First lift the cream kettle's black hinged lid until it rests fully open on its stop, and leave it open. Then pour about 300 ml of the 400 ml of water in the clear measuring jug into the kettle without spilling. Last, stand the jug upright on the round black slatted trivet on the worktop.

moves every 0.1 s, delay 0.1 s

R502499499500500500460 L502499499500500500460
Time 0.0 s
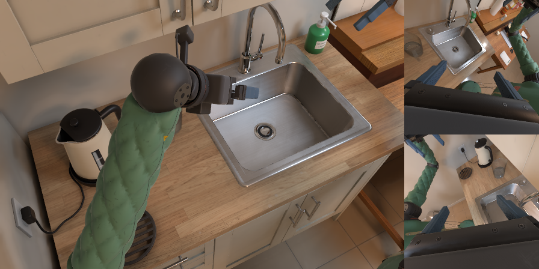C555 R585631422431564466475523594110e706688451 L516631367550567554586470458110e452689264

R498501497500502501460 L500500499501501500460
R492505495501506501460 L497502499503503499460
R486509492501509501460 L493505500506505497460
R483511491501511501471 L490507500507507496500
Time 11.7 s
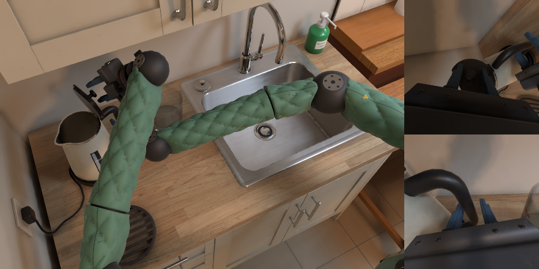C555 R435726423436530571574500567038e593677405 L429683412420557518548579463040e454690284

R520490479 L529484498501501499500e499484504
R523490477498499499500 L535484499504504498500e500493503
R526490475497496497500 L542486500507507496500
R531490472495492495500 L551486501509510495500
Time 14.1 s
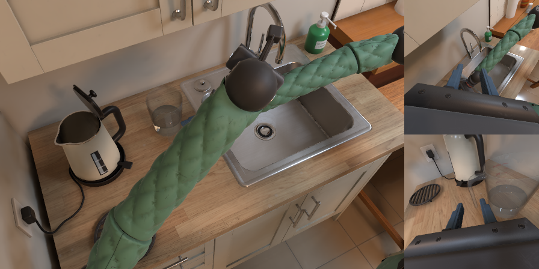C555 R486732414408535481479500598038e655675446 L538636394527551582580536452040e453686284

R499500500 L533462473499509483500
L532463474498509483500
L529466477497509485500
L524470480497508487500
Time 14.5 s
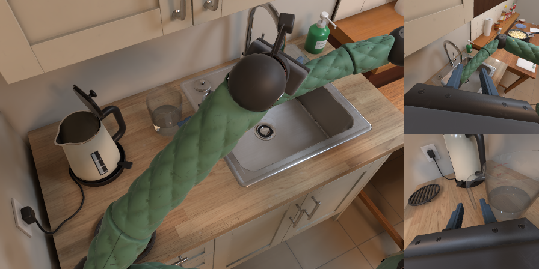C555 R485733414408534480478500598038e655674446 L549623384545544577580518443040e454685288

L520476483498506489500
L516481486498505491500
L513485488498504494500
L509490493
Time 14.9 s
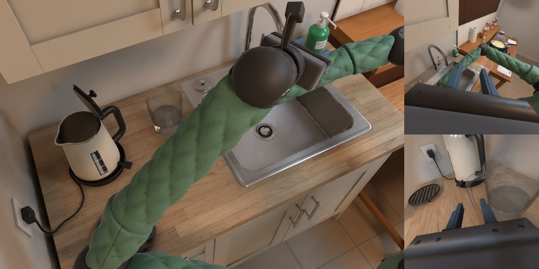C555 R485733414408534480478500598038e654674446 L557614377559539571576503435040e454683293

L506496497500501499500
hold
hold
R494501497
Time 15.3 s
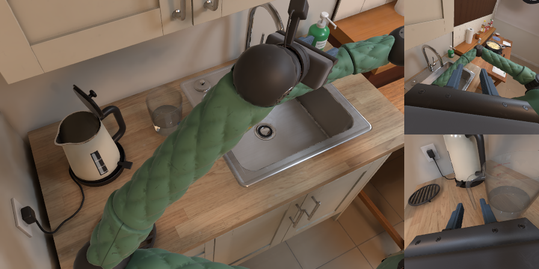C555 R485733414408534480478500598038e655674446 L559612375562537569575500433040e455683294

R486504496
R480507494500501500500
R479508494 L501498499
R482507495
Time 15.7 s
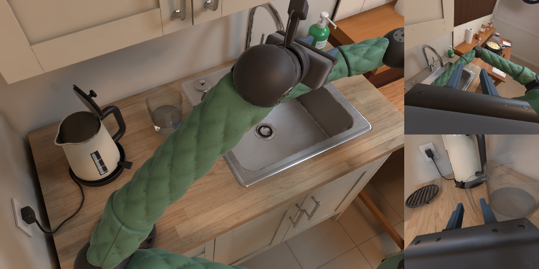C555 R479735413408535480479500598038e647677443 L559612375562537569575500433040e455683294

R486503496500501501500
R493501497
hold
L503498500
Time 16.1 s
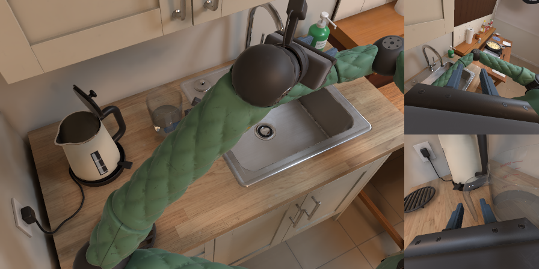C555 R473737411408534481480500598038e644680442 L559612375562537569575500433040e455683295

hold
R502499499500500500462
hold
hold
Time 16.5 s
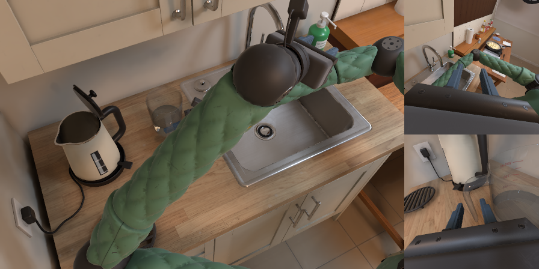C555 R473737411408534481480500598038e644681442 L559611375562537569575500433040e455683295

hold
R502498499
hold
hold
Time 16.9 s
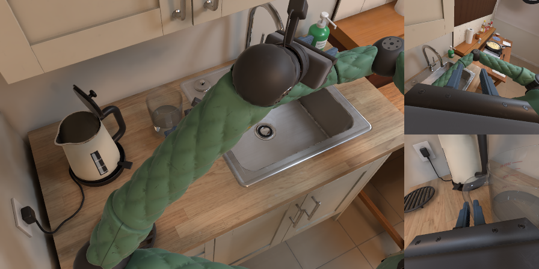C555 R473737411408534482480499598010e644681442 L559611375562537569575500433040e455683295

hold
hold
hold
R501498498
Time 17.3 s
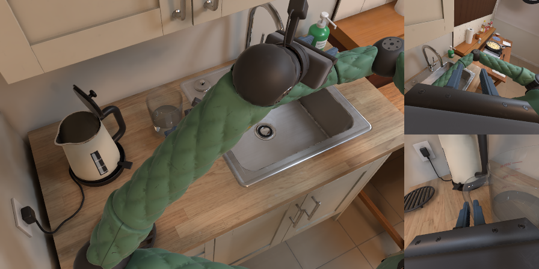C555 R473737412408534482480498598010e644681442 L559611375562537569575500433040e455683295

R501493498
R501487498
R502482499
R502480499
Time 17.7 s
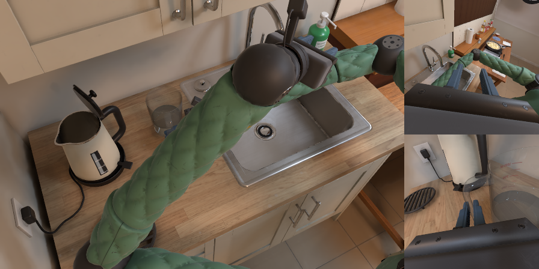C555 R473736411408534481480501598010e644678442 L559612376562537569575500433040e455683295

R502480500503500501500 L503498498
R502483499
hold
R502495499502500501500
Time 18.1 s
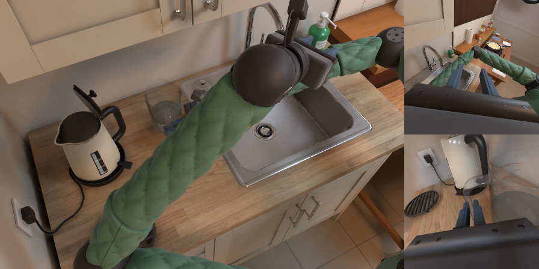C555 R473729411408534481480501598010e644671442 L559611375562537569575500433040e455682295

hold
hold
R500493495502501501500
R497489490503502501500
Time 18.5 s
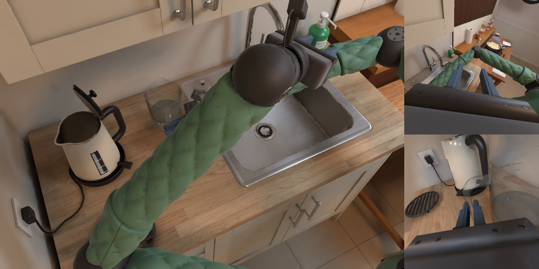C555 R473728411408534481480500598010e644672442 L559611375562537569575500433040e455683295

R495487483503503501500
R493486478502504501500e487519494
R491487473502505501500e484523492
R489487469502505501500e481524490
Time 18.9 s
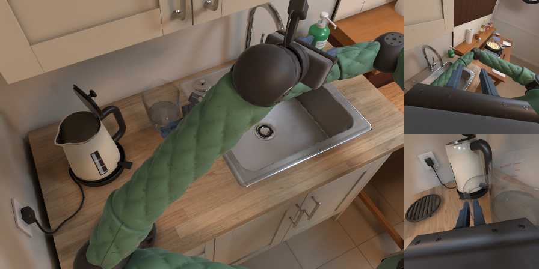C555 R471725406407535486485499599010e643678441 L559611375562537569575500433040e455682294

R487488464502504501500
R485487458502504501500
R483487457502504502500
R483489458502503501500e468517480
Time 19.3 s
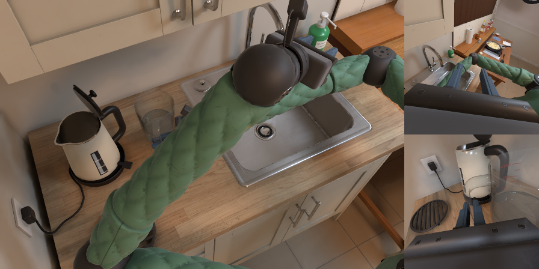C555 R465720392406535493492498600010e635688437 L559611375562537569575500433040e455683295

R482489457502502501500e466508479
R481488458502502501500e466504478
R481488459500501501500e466503477
R480484460498500500500
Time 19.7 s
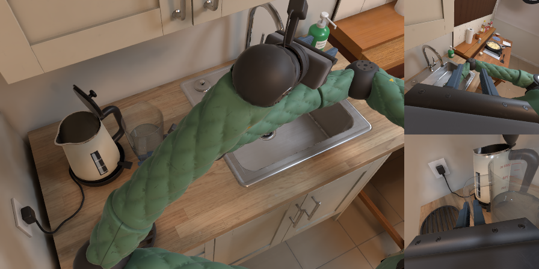C555 R457717374406534497496497600010e623693429 L559611375562537569575500433040e455683295

R481480462496499500500
R481478461494498500500e471496478
R481475462491497500500e471491478
R480472464490497500500e472487478
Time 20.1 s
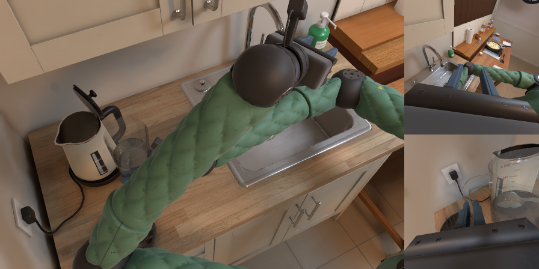C555 R448711358406534493494505600010e612693421 L559612375562537569575500433040e455682295

R481469469489496500500e473484479
R482468473488496500500e476480481
R483467478487495499500e479477483
R484469483487495499500e481475484
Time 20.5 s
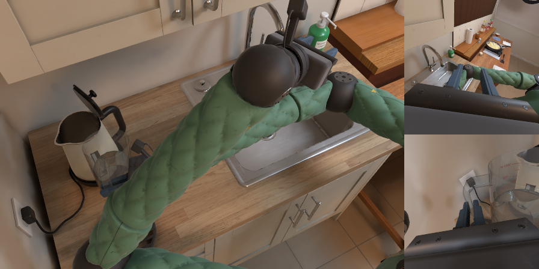C555 R439700345407533481489524596010e602687414 L559612375562537569575500433040e455682295

R485470490487496498500e484470486
R486470494487496498500
R487471500487496498500
R488472506488496498500
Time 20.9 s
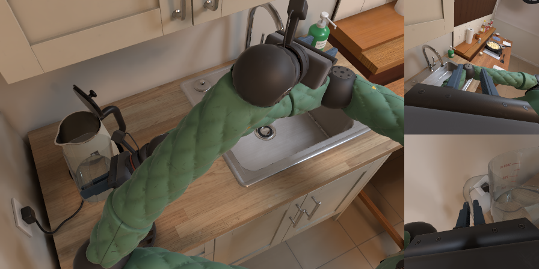C555 R432689339410531468484544588010e597676409 L559612375562537569575500433040e455683296

R489476510489497498500
R491479514490498498500
R493483516490498499500
R494486516491498499500
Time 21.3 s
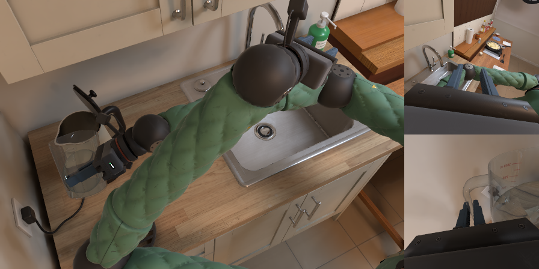C555 R426680343414528458482561578010e594674406 L559611375562537569575500433040e455682296

R496490515493499499500
R498491513495500499500
R500493508
hold
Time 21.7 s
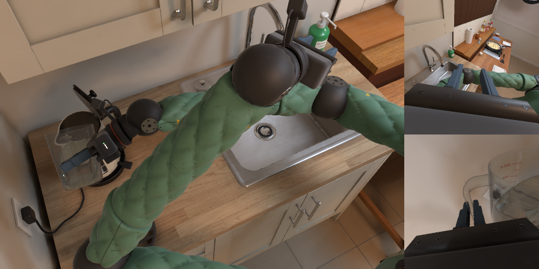C555 R423676350415525453483570569010e592682404 L559612375562537569575500433040e455682296

hold
R503497499
hold
R503497499500500501500
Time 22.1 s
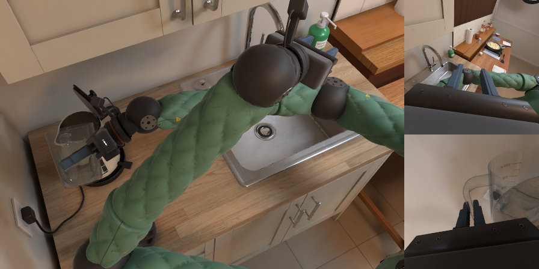C555 R423676350415525453483570569010e592682404 L559611375562537569575500433040e455682296

hold
hold
hold
hold
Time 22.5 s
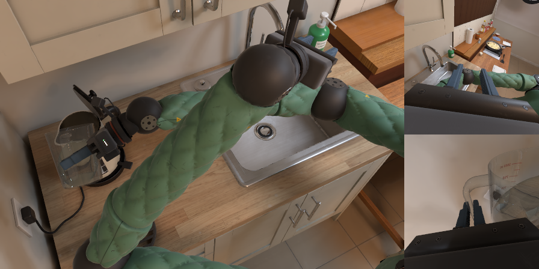C555 R423676350415524453482571568010e592683404 L559611375562537569575500433040e455682296

hold
hold
hold
hold
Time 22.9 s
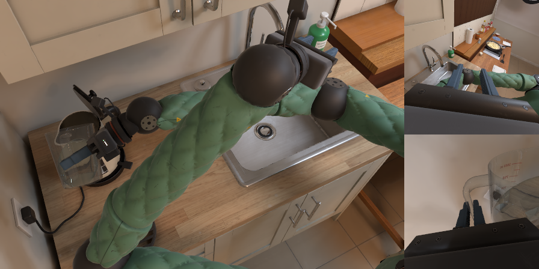C555 R423676350415524453482571569010e592683404 L559611375562537569575500433040e455682296

hold
hold
hold
hold
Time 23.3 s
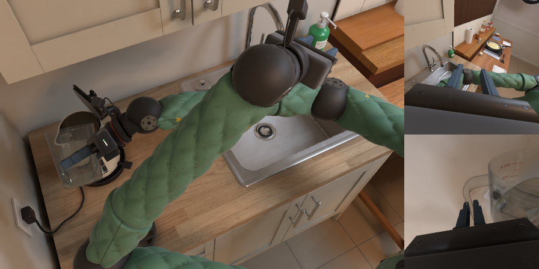C555 R423676350415524453482571569010e592683404 L559611375562537569575500433040e455682296

hold
hold
hold
R502493501498500500500
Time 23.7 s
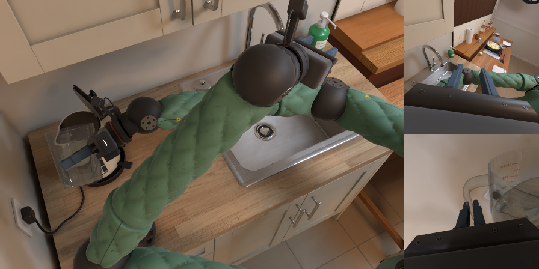C555 R423676350415524453482571569010e592683404 L559611375562537569575500433040e455682296

R501490503495500499500
R501489505494500499500
R501490504494500499500
R501490504494501499500
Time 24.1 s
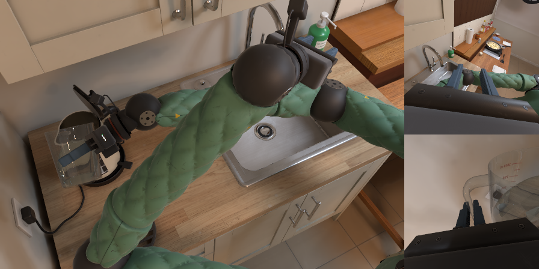C555 R422674351416523451483575564010e592684403 L559611375562537569575500433040e455682296

R501491503495501499500
R501491504496500499500
R502491503496500499500
R502491503496500500500
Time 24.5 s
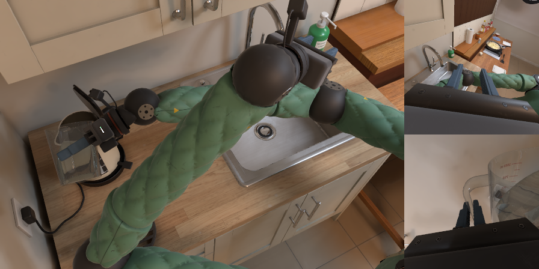C555 R422672353416521450486581557010e591685402 L559611375562537569575500433040e455682296

R501492503496500500500
R501492504496500500500
R501491503496500499500
R502492503497500499500
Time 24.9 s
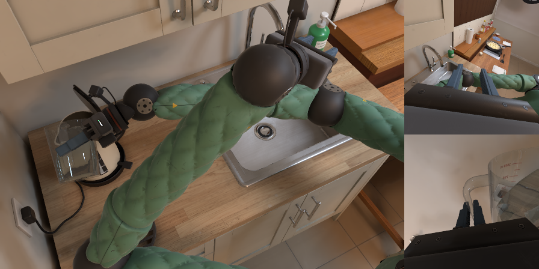C555 R421669355416518448487585551010e591687401 L559611375562537569575500433040e455682296

R502492503497500500500
R502492503497501500500e493501491
R501492503497501500500e493498491
R501492503498500500500e493496491
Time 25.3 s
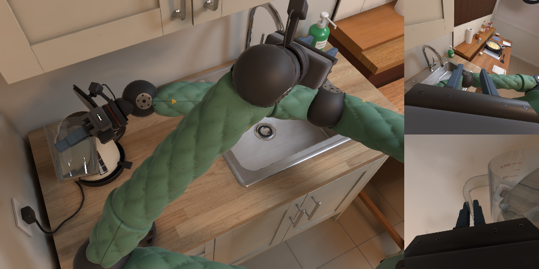C555 R421668357417517448488588546010e590687401 L559611375562537569575500433040e455682296

R502494503498500500500e493500491
R502494503497500499500e492501490
R502494503497500499500e492501490
R502494502497500500500e492502490
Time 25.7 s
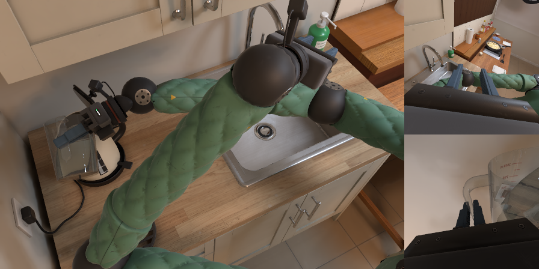C555 R421666358417515447489590543010e591684401 L559611375562537569575500433040e455682296

R501494503498500500500e491501489
R501493503498500500500e492501489
R502494502498500500500e492501490
R502494502498501500500e493501491
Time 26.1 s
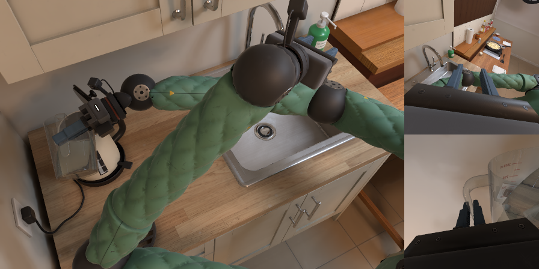C555 R420665360417514446490592539010e590683401 L559612375562537569575500433040e455682296

R502494503498501499500e494500491
R502494502498500499500e493499490
R502494502498500500500e493501490
R502494502498500500500e491503489
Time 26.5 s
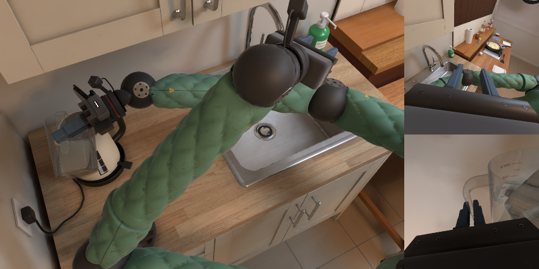C555 R420664361417513446492593535009e591681402 L559611375562537569575500433040e455682296

R501495502498500500500e493502489
R501495502498500500500e492501489
R502495502498500500500e492501490
R502496502498500500500e492501490
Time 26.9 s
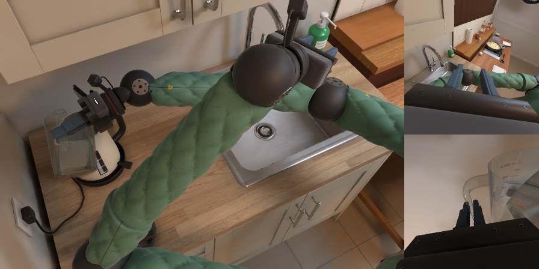C555 R420663362417511446492594532009e590680401 L559611375562537569575500433040e455682295

R502495501498500500500
R502495501
R502495501499500499500
R502495501499500500500
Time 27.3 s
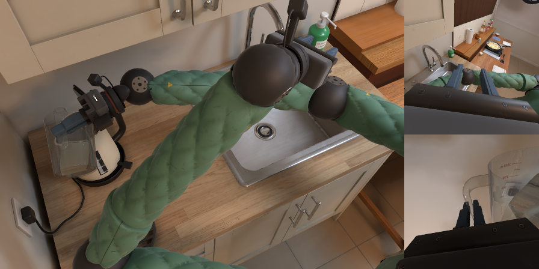C555 R419662363417510445492595529009e590679402 L559611375562537569575500433040e455682296

R502495501498500500500e493500490
Re492501490
R502495501
R502496500500500500500
